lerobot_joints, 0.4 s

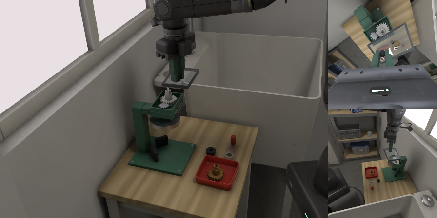R joints 19 23 74 0 83 30, 487 -218 300, 0 0 -100, -76 -65 0, 14. Torso joints 344. Camera 544 700 761, -1 -85 -53, -100 5 -7
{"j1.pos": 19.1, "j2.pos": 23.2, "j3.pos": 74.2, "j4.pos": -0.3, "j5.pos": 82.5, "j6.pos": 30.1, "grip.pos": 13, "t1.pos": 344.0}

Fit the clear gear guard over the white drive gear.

{"j1.pos": 17.6, "j2.pos": 29.4, "j3.pos": 69.4, "j4.pos": -0.1, "j5.pos": 81.0, "j6.pos": 31.7, "grip.pos": 0, "t1.pos": 344.0}
